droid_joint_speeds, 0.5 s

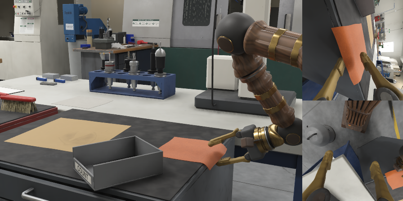R joints 128 9 68 105 124 69 -98, 364 15 1032, 0 0 -100, 0 100 0, 100. L joints 111 29 24 129 -146 -97 71, 442 348 887, 64 64 -42, 30 30 91, 42. Torso joints 378. Camera -406 832 1250, 92 -31 -22, -32 -95 0

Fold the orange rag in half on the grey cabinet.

[0.00, 0.00, 0.00, 0.00, 0.00, 0.00, 0.00, 0.00, 0.01, 0.01, 0.00, 0.01, -0.01, 0.00, 0.00, 0.99, 0.000]
